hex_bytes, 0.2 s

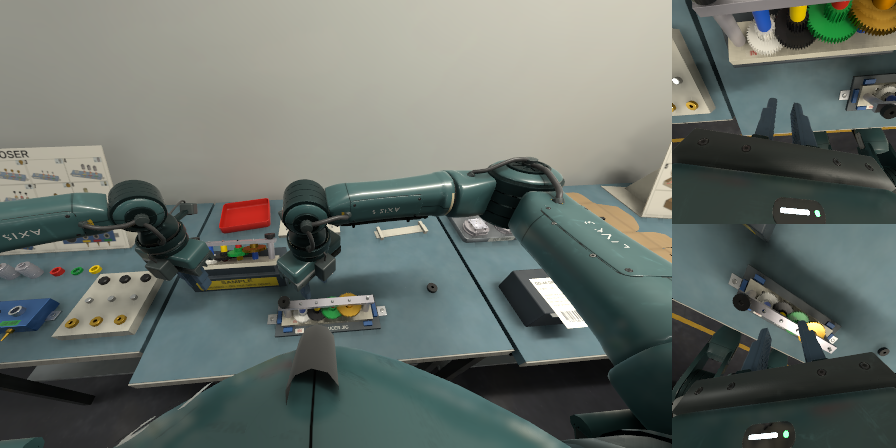R -44 411 243, -1 100 1, 65 0 76, 39. L -292 420 255, 0 100 0, 97 0 -23, 21. Base. Camera 542, 0 70 72, 100 0 0

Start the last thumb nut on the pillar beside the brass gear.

6939E981F8037F78B8A62800800800800800800CF3800800800
